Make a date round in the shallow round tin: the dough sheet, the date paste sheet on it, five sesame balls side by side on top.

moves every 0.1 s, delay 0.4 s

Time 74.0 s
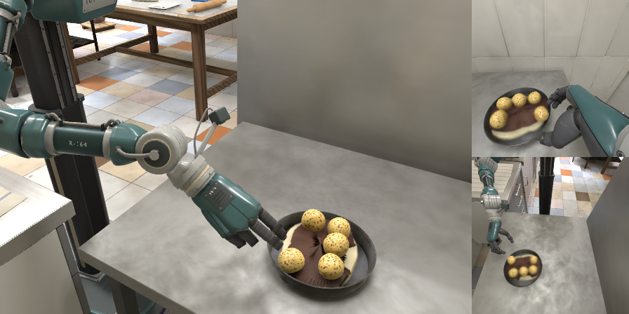C532 R512624375547583531560495420055t515511625i524582626m507582625r490540566l479539559e395574396

R508514507
R505510505
R502504503
R500501503
hold
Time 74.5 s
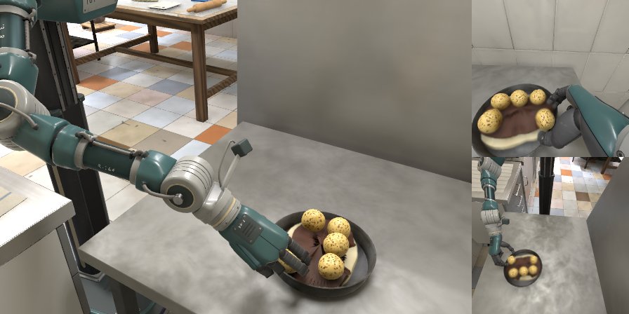C532 R521635374545583533564495424055t515511625i524582626m507582625r490540566l479539559e406578400

hold
Rt500503500i500498500m500497500
Rt500509500i500492500m500492500
Rt500511500i500488500m500489500
Rt500502500i500499500m500499500r500500499
Rt500500499i500498500m500499500r500500501
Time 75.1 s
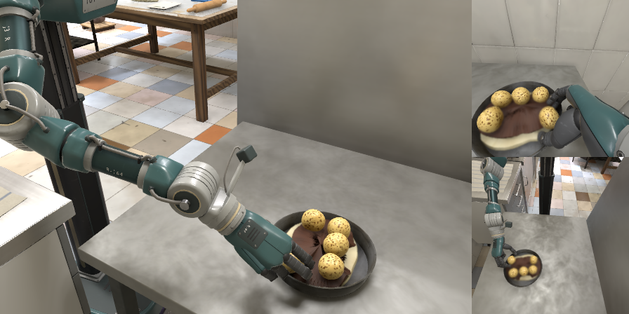C532 R522637374545583532564495423055t515512625i524582626m507582625r490540566l479539559e407578401

Rt500500499i500498500
Rt501503500m500497500r500500499
Rl500500499
Rr500500498l500500498
Rt500503500i500498500r500500498
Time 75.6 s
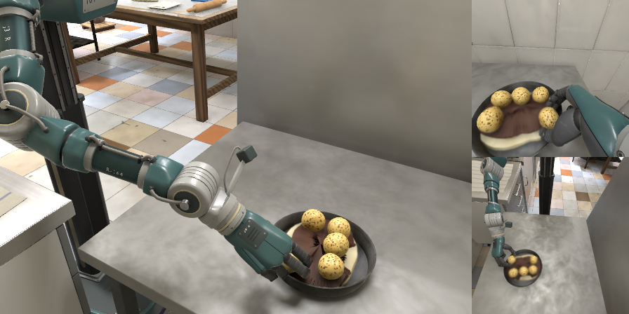C532 R522637374545583532564495423041t515519624i524575626m507575625r490540566l479539559e407578401

R499498501i500497499m500498499
R500492501500502499500
R501486502500505500500m500498500
R503486504500510500500t500503499
R506490503500515500500
R507495503500518500500i500499500e510516518
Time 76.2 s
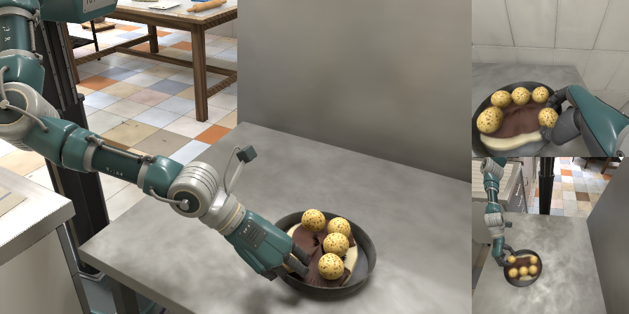C532 R522637374545583532564495423035t515521625i524571625m507572625r490540563l478539557e407578401

R508498502500519500500e513515520
R508500502499519500500
R507503503499518500500
R505507503500515500500
R503510503500512500500
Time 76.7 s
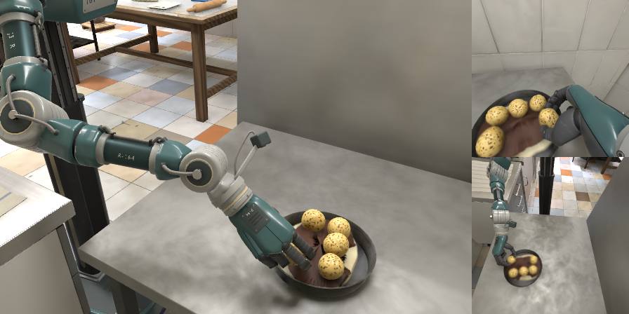C532 R525632374552583521544495410033t515522624i524570625m507572625r490540563l478539557e408584406

R501509502499507500500
R500508501
R499505501
R499502501500500500500
hold
